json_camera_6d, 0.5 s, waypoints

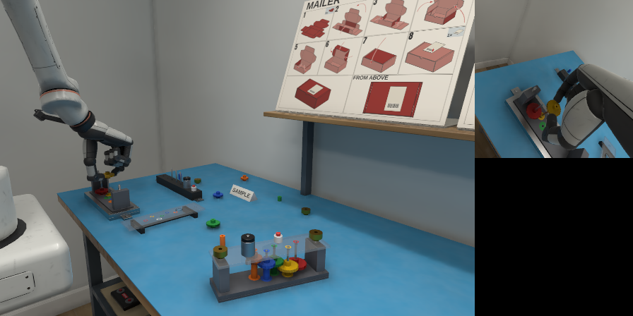R -379 63 1022, 2 96 27, 45 -25 86, 16, tips 24 40 154, 24 91 156, 9 64 89, -14 61 80, -31 60 72. Base. Camera 361, -1 -97 -23
{"arm": {"position": [-0.379, 0.063, 1.022], "rotation": [-0.894, -0.099, 0.436, 0.446, -0.251, 0.859], "gripper": 0.016, "thumb": [0.024, 0.040, 0.154], "index": [0.024, 0.091, 0.156], "middle": [0.009, 0.064, 0.089], "ring": [-0.014, 0.061, 0.080], "little": [-0.031, 0.060, 0.072]}, "base": [0.000, 0.000, 0.000]}

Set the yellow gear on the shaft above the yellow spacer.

{"arm": {"position": [-0.379, 0.087, 1.028], "rotation": [-0.894, -0.100, 0.436, 0.447, -0.251, 0.858], "gripper": 0.001, "thumb": [0.025, 0.047, 0.152], "index": [0.026, 0.084, 0.154], "middle": [0.009, 0.064, 0.089], "ring": [-0.015, 0.061, 0.079], "little": [-0.031, 0.060, 0.072]}, "base": [0.000, 0.000, 0.000]}
